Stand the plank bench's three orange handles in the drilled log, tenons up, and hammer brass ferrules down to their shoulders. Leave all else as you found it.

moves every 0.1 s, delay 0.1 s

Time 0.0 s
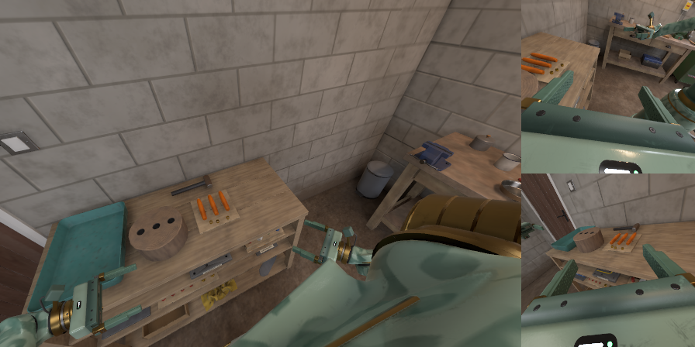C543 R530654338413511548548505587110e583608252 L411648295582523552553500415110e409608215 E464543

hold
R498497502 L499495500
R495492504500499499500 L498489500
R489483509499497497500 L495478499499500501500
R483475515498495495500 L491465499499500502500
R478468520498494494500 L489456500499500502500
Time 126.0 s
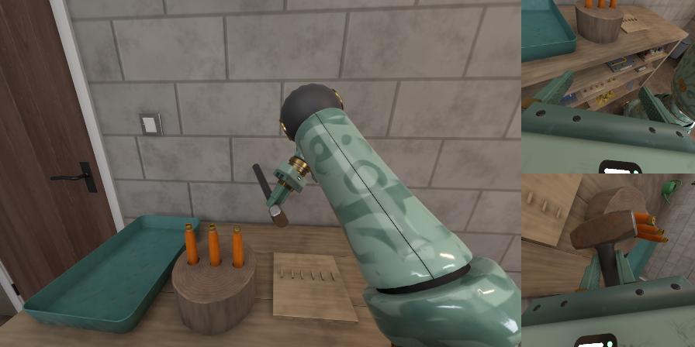C519 R501567376441573467448433446025e517501329 L405590260560542569574503433110e393579153 E452519

R484477486488507512500e510492497
R482478486487507512500e508493497
R482478486486508512500e506494497
R481481487486507511500e503496497
R479483487486507511500e501497498
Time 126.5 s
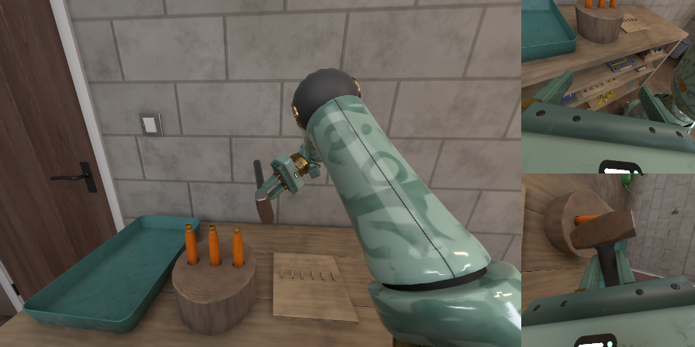C519 R492557369422551462458414471025e520497327 L405590260560542569574503433110e393579153 E452519

R478485487485506511500e498498497
R477487487485506510500e496499498
R478489488486505508500
R483492490489503506500
R490494493493502505500
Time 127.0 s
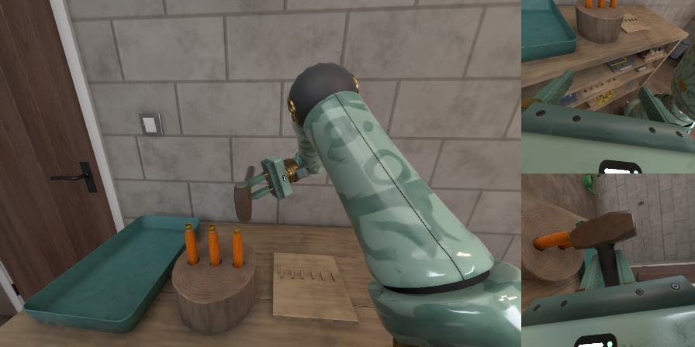C519 R479552363412527461472404499025e517497325 L405590260560542569574503433110e393579153 E452519

R496495497
hold
hold
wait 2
R501497498
hold
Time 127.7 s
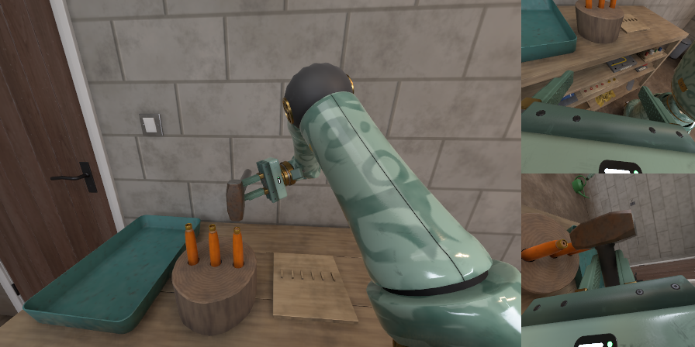C519 R478551362411524461474404501025e516497325 L405590260560542569574503433110e393579153 E452519

hold
R500497498
hold
hold
R512460493481500509500
R518442490469500514500
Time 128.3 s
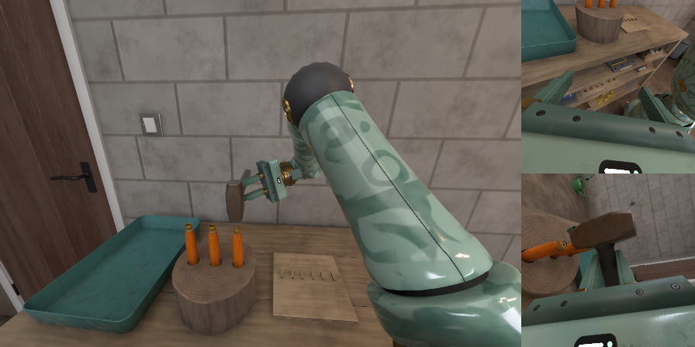C519 R478550361411522461474403504025e520495324 L405590260560542569574503433110e393579153 E452519

R503517501496500503500
R483594513525500491500e458544526
R492527505505500498500e493512508
R514422488475500510500e541468483
R510475492496500503500e509490495
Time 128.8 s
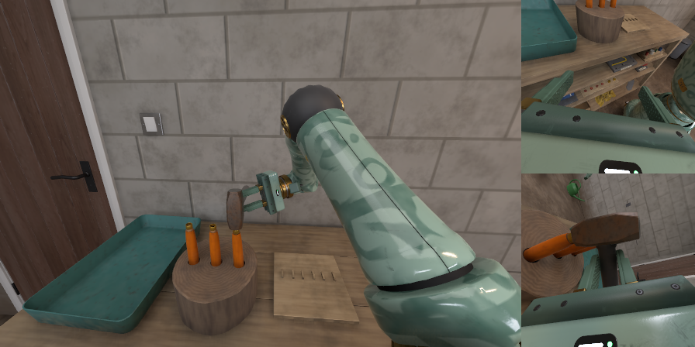C519 R481544360409507459483404522026e526495325 L406590260560542568574503433110e394579152 E452519

R490572505523499490500e462534518
R491525507504500497500e491511507
R511423492475500510500e540468482
R510472492495500504500e510490495
R494571502524499491500e461535519
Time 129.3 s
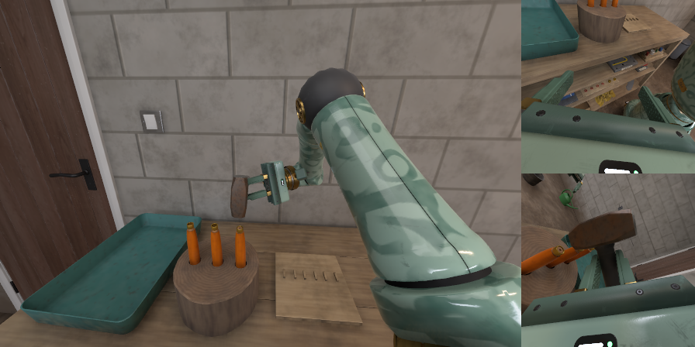C519 R482540360409505459484404524026e525495325 L406590259560542568574503433110e394579151 E452519

R494521504504500498500e490511507
R509428494475500509500e538470483
R507476495495500503500e511492497
R492570504524499491500e462534518
R494524504504500498500e490512508
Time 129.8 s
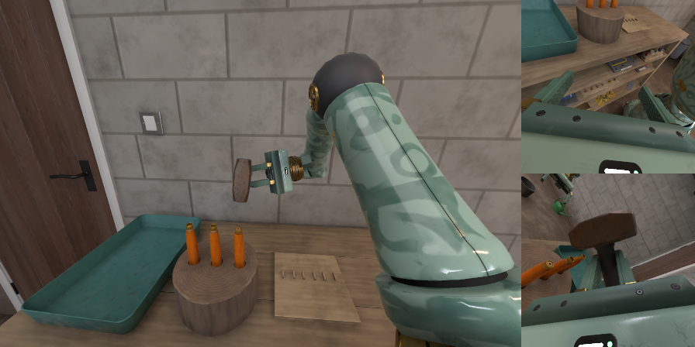C519 R479551362409514460480403512025e515502331 L405589260559542569574504433110e391580155 E452519

R510427492474499510500e539470484
R508475494496500503500e510491496
R492569504524500491500e462534517
R493521504504500498500e491511507
R510426492474499510500e540469484
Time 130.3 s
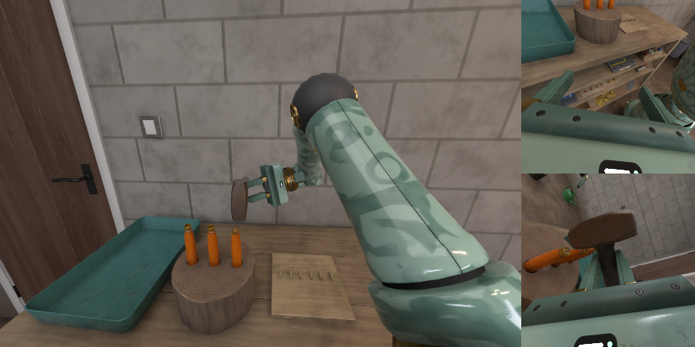C519 R477559363410519461477403506027e517501330 L405590260559542569575504433110e392580154 E452519

R509475494496500503500e511490496
R493570503524500491500e462535518
R494520504504500498500e491511507
R510425493474499510500e540469484
R508474494495500503500e511491497
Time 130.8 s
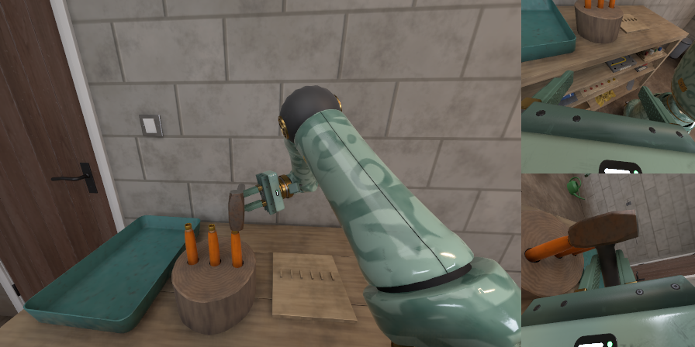C520 R480550361409512459480403516026e526495325 L406590259560542568575502433110e395579152 E452519

R493570503523500491500e461535518
R494521504504500498500e491511507
R510425493474499510500e541469484
R507477494496500503500e510491496
R492571503524500491500e461535518
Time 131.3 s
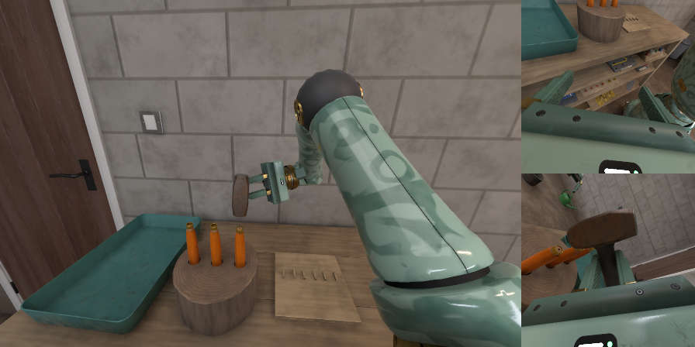C519 R482540360409504459484404524025e524496326 L406590260560542568574503433110e394579152 E452519

R494523504504500498500e490512508
R513412491471499511500e546464480
R524400483473500512500
R517456485489499506500
hold
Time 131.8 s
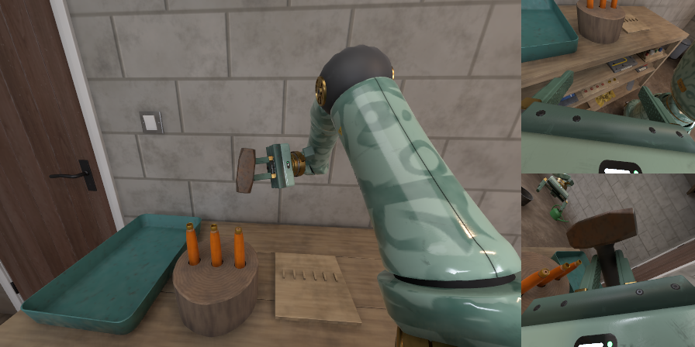C519 R484531359409498458487406533025e529491324 L405589260559542569574504433110e392579154 E452519

hold
R496499501500500497500
R496507497506500494500
R481569507524500490500
R472613517536500489500
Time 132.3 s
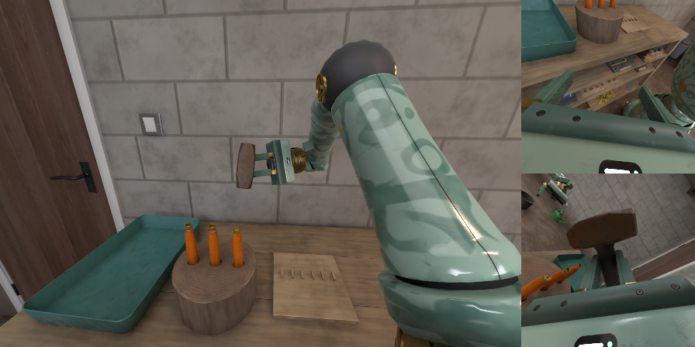C519 R481537360409507458482405524025e519496326 L405589260559542569574504433110e392579154 E452519

R493528506506499498500e491512508
R519420487473500507500e543465484
R511474491496500501500e510488494
R487573506524500493500e461536517
R490524507504500498500e490511506
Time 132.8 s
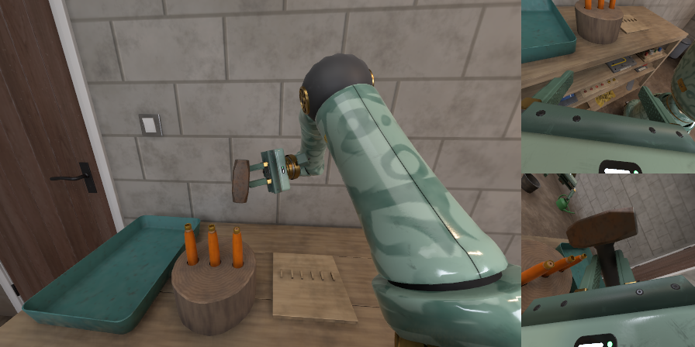C519 R477552363410517460477403509025e511503331 L405589261559542569574504433110e391580155 E452519

R514425492475499506500e539467483
R505499496502500500500
hold
hold
hold
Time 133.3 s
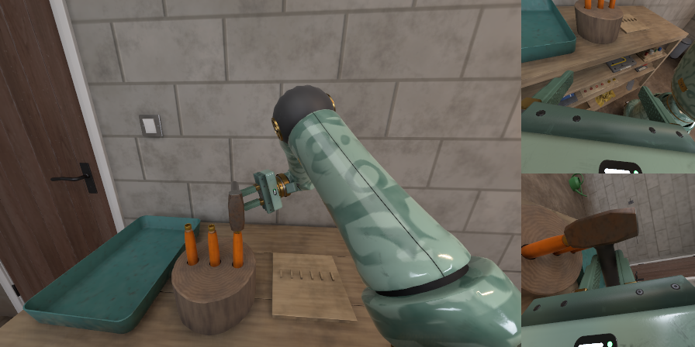C519 R475559364410521462476403503026e513503329 L405590260559542569574503433110e393579154 E452519

hold
L501499499
hold
R500499500
R501494500
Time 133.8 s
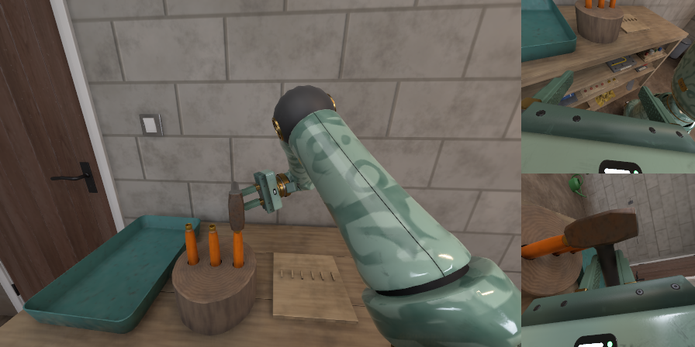C519 R475559364410521462476403503025e513503329 L405590260560542569574503433110e393579154 E452519

R502486499499500500500
R503473497496500501500
R505464495493500503500
R509462493489500504500
R512462493486500504500
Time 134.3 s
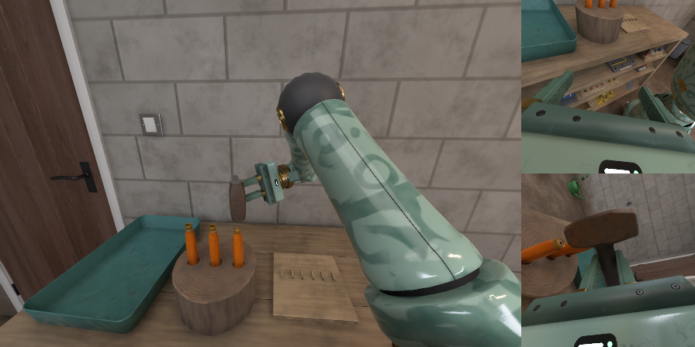C519 R477549362410518461477403508025e517497325 L405590260560542569574503433110e393579153 E452519

R512465493485499504500
R511469493487499503500
R508477495490500502500
R505486496494500502500
R502493498
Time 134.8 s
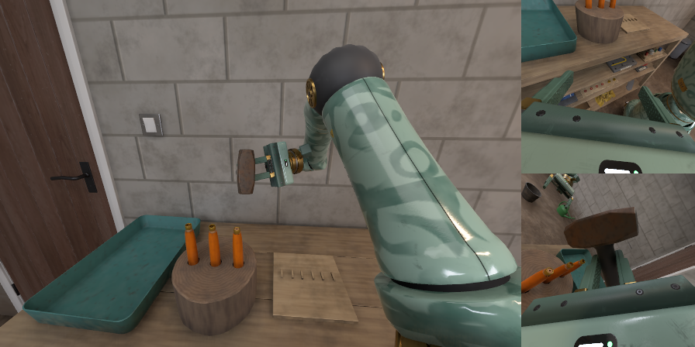C519 R482534360410506458480406528025e525492323 L405590260560542569574503433110e393579153 E452519

R501496499498500501500
R500497499
hold
R500497498498500501500
R500499499499500501500
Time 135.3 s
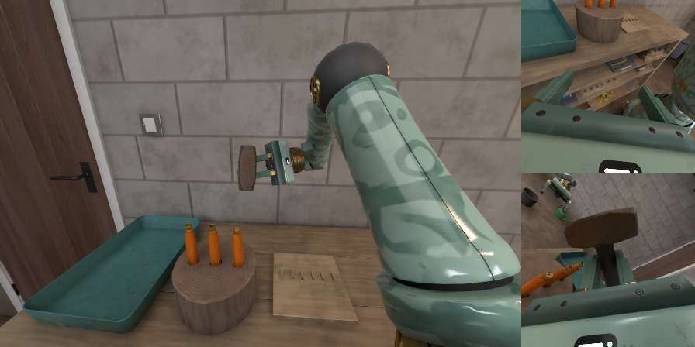C519 R482534359410505457481406530025e525492323 L405590260560542569574503433110e393579153 E452519

R487546506516500497500
R469609516537500492500e441550525
R482557508517500495500e469525511
R514437488477500502500e531470484
R517449488486500502500
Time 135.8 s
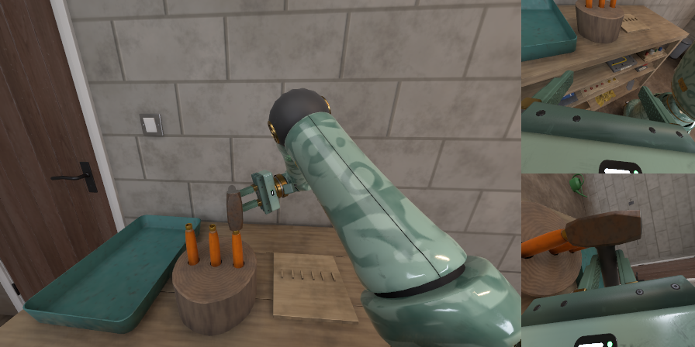C519 R476555362410519460476403509026e519496324 L406590260560542568574503433110e394579152 E452519

R491557505522499497500
R485552511514500498500
R510441494476500504500
R518448488487500502500e525474488
R495553500522499497500e472529513
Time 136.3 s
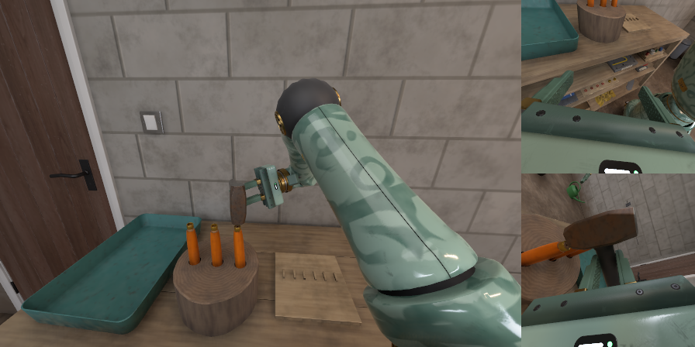C520 R479542360410511459478405521026e522494322 L406590259560542568574503433110e395579151 E452519

R490548506515500498500e476526514
R508441496475500503500e532472486
R499503500502500498500 L501499500
L504496495
R501503499501500500500
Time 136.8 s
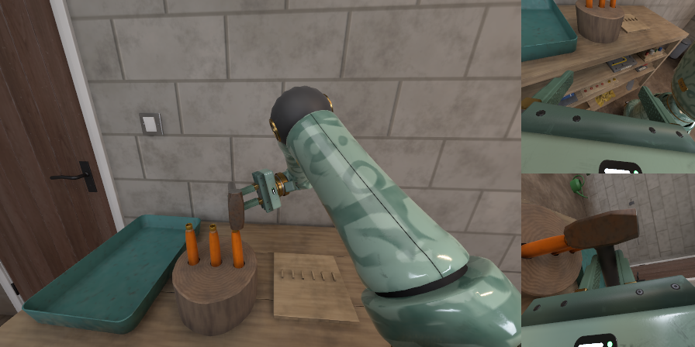C519 R474559364410521462477403501026e511504329 L405590260560542569574504433110e393579154 E452519

hold
hold
hold
hold
R501497500
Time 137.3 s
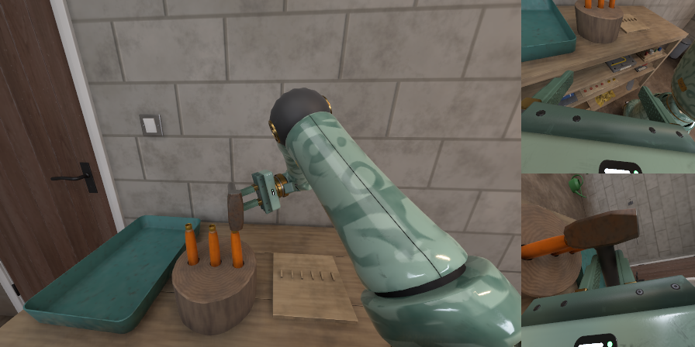C519 R474559364410521462477403502025e511504330 L405590260560542569574504433110e393579154 E452519

R501491499
R503479498499500500500
R505466495494500501500
R509460493489500502500
R512461492486500503500
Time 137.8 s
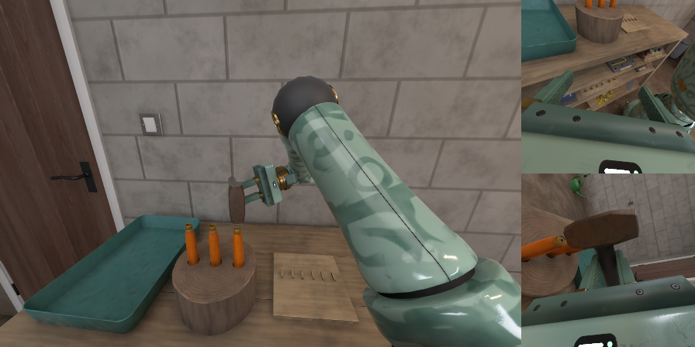C519 R476550362410520461476403506025e515498325 L405590260560542569574503433110e393579153 E452519

R513464493486499503500
R512468493487499502500
R509476494490500502500
R505485496493500502500
R503492498496500501500
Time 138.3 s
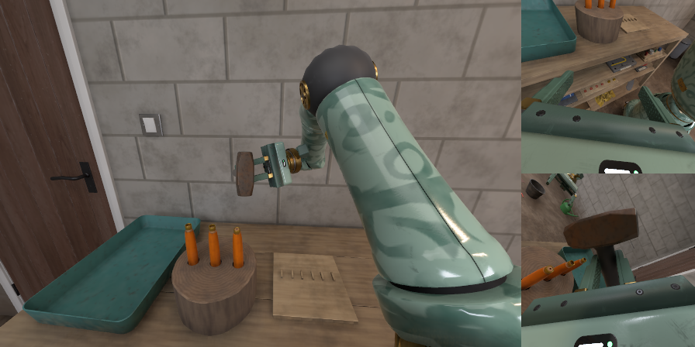C519 R481535359410509457478406525025e523492322 L405590260560542569574503433110e393579153 E452519

hold
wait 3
R500497499
R500497498
hold
hold
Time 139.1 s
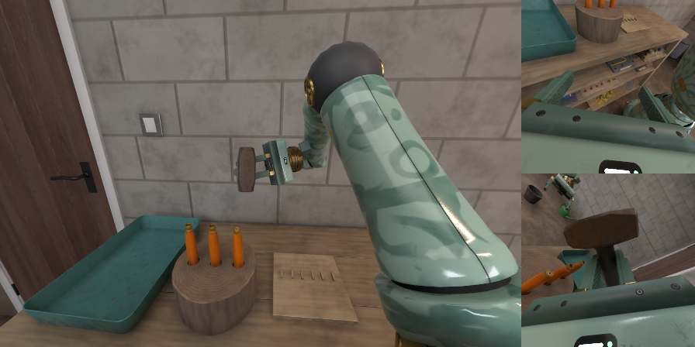C519 R481535359410508457478406527025e523492322 L405590260560542569574503433110e393579153 E452519

hold
R501497499 B497499502
B491494505
B483487508
B475481512
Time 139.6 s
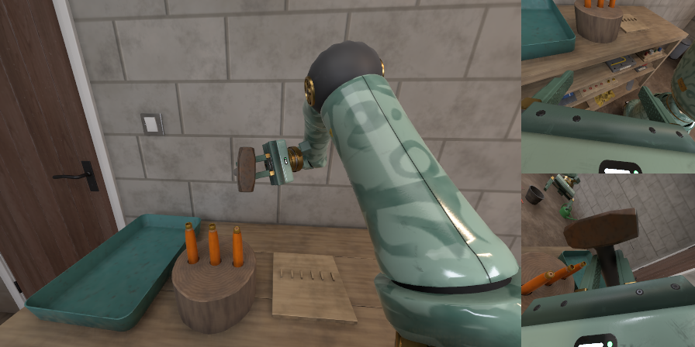C519 R482534359410509457478406527025e524491322 L406590260560542569574503433110e394579153 E452519

B468475516
B463471519
B459468520
B458468521
B459468521
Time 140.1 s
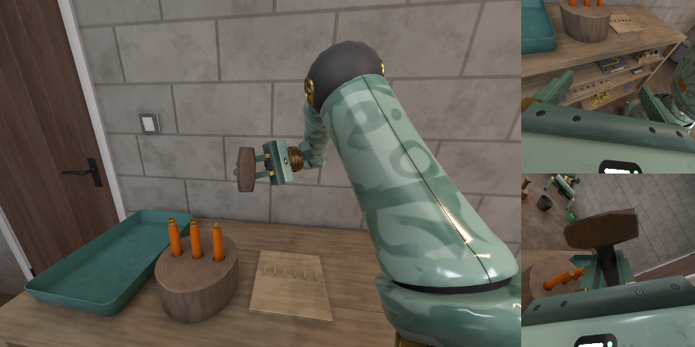C519 R481534359410508457478406527025e523492322 L405590260560542569574503433110e393579153 E452519

B461469520
B465473517
B471477514
B479483510
B488490506
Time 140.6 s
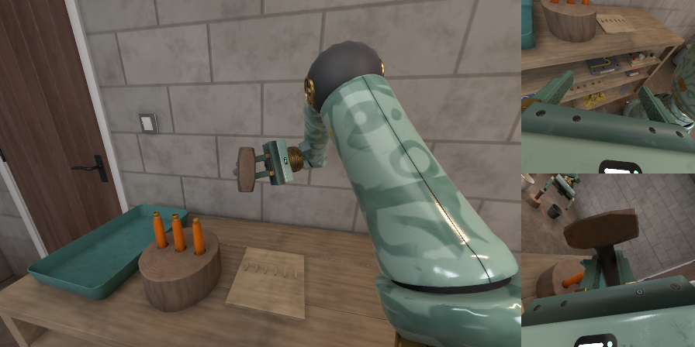C519 R481534359410508457478406527025e522492322 L405590260559542569575504433110e391579153 E452519

hold
hold
hold
hold
hold
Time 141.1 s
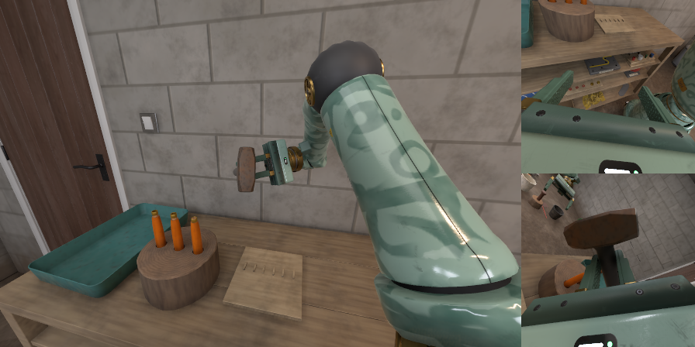C519 R481534359410508457478406527025e523492322 L405590260560542569574503433110e393579153 E452519

hold
hold
R500499499 L500501499
R500505500e493508501 L500507499e497502499
R499515500499500500500e488517502 L500516500e494507498
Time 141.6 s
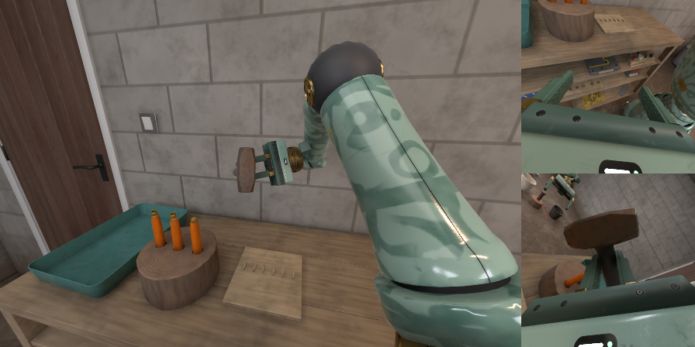C519 R482535359410508457478406527025e522492322 L405590260559542569575503433110e393579153 E452519

R498522500e489521503 L499523500500500499500e493513498
R499522499e492520503 L500524500e494515498
R502517498e495518502 L502520498e495515498
R503510497e499513500 L502512498500500501500e495511497
R503502497e500506499 L501504498
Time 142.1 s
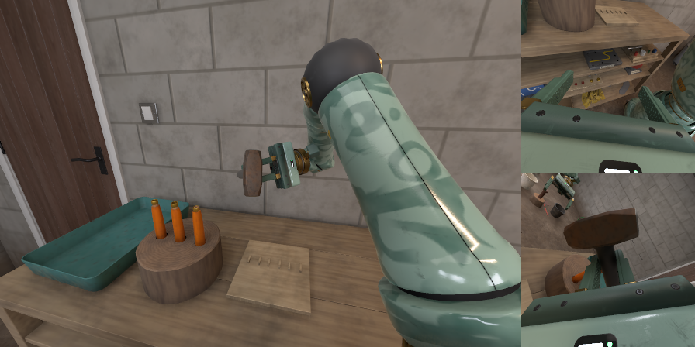C519 R486535355410509457478406527025e522491319 L410590256560542569575503433110e394574147 E452519

R502496498499500501500e501501499 L501499498
Re501499500
hold
R500499499
R499499499
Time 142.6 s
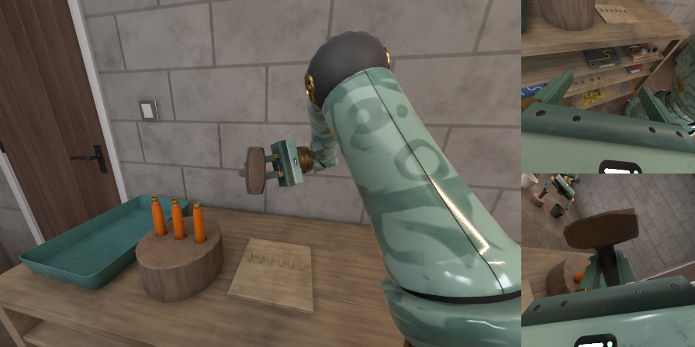C519 R487534354410509457478406527025e523490319 L411589255560542568575503433110e394573147 E452519

R495498501501501500500
R488498505503502500500e490502498
R476498511506503499500e479505497
R466498516509504498500e469509495
R459498518512505497500e464512493
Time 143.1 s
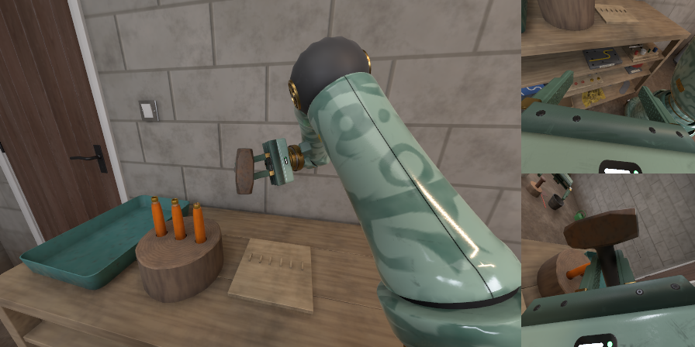C519 R477534359409514462477404518025e513493318 L410589255559542568575503433110e394573147 E452519

R458499519512506498500e462516492
R459498520511506498500e460521492
R461499518510506498500e464523494
R467502514508504499500e472522496
R473505509505502500500e480518497
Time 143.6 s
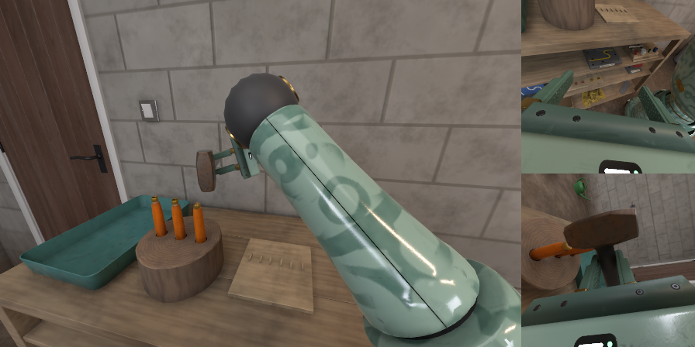C519 R455536369407525475474403501025e494504314 L411589255560542568575503433110e395573147 E452519

R483505505502501501500e490511500
R491502502500501501500e497504501
R498499500e501500501
Re502498500
hold
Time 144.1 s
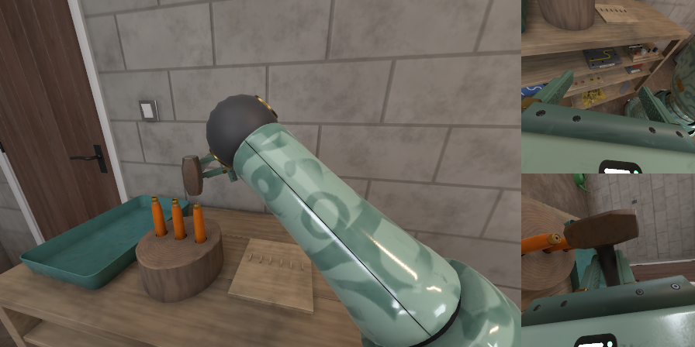C519 R450539370406526476474403499025e491507314 L411589255560542568575503433110e395573147 E452519

R501496499
R501497499
Re508493502
Re515486502
R502496499e520483503
R502497499e522483504
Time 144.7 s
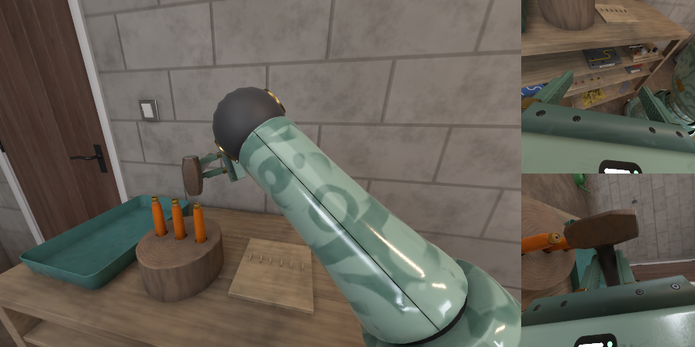C519 R449539370406526477474403499025e496503315 L411589255560542568575503433110e395573147 E452519

Re519487504
hold
hold
hold
hold
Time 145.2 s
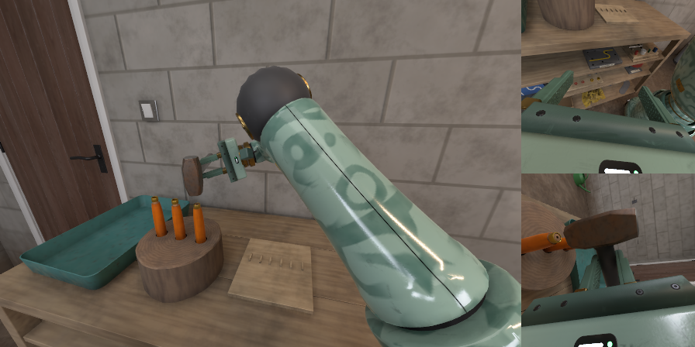C519 R450539370406526477474403498025e500499316 L411589255560542568575503433110e395573147 E452519

R513459488480500506500e509489495
R520439481467500510500
R504513496496500502500
R484590515526500493500e472539518
R493526506504500498500e493510505 L498503503500500500500
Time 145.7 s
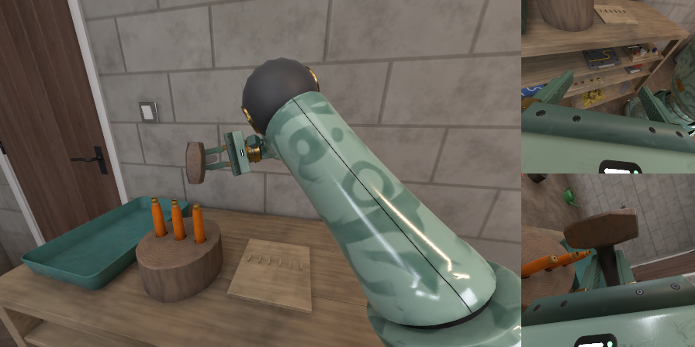C519 R450545370406523476476403504025e498503318 L410589255559542569575503433110e394574147 E452519

R516424485474500507500e525468486
R509473491496500501500e506490495 L504495495
R489569508524499493500e476533514
R492526508504500499500e493511506
R513428489474500508500e525469486
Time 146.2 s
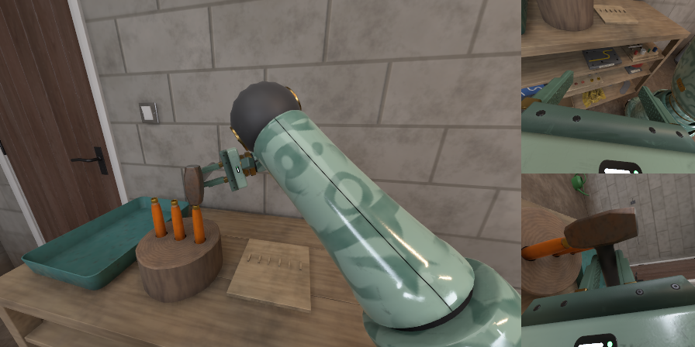C519 R451544369406521474476403509026e500502316 L411590255560542568575503433110e396573145 E452519

R511471491496500503500e508489496
R493566505525499494500e476533514
R495523504505500499500e491513507
R510431491473500507500e523471487
R507473493494500502500e508490497
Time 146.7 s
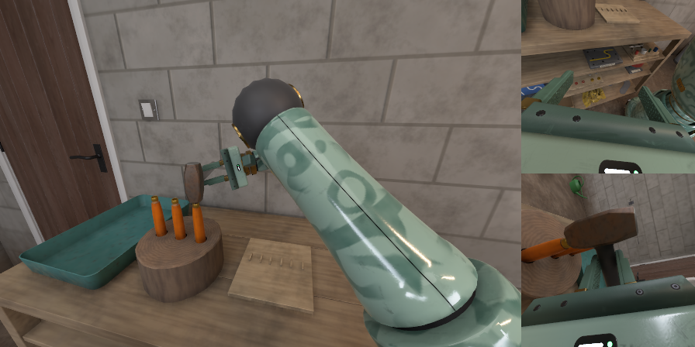C520 R454532367405515472479404521026e505496313 L411590254560542568574502433110e397573145 E452519

R492566506524499494500e477532513 L506495493
R496524505505500499500e493512507
R511430491473500507500e524470487
R507474493495500501500e505490494
R491566505525499494500e476532513
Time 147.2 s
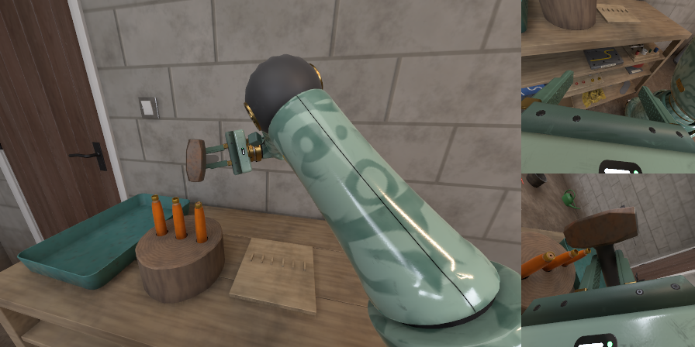C519 R453531368405516473479404517025e503497316 L411589255560542569574504433110e394573147 E452519

R495524505505500498500e493511506
R514417489469500508500e528465484
R524402479472500509500
R517453483489499505500
R504492497497500502500
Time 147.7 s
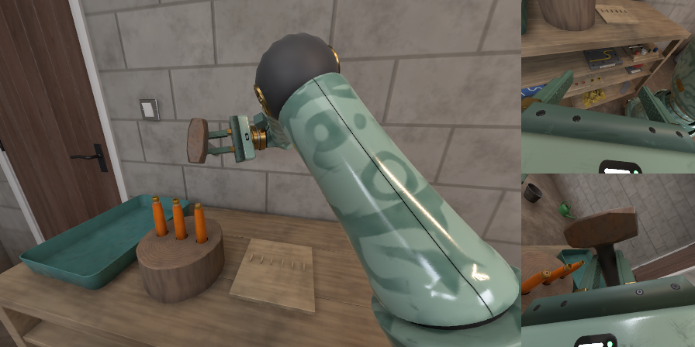C519 R457518365405508471483406531025e505493314 L410589255559542569574504433110e393574148 E452519

hold
hold
hold
hold
R471495507
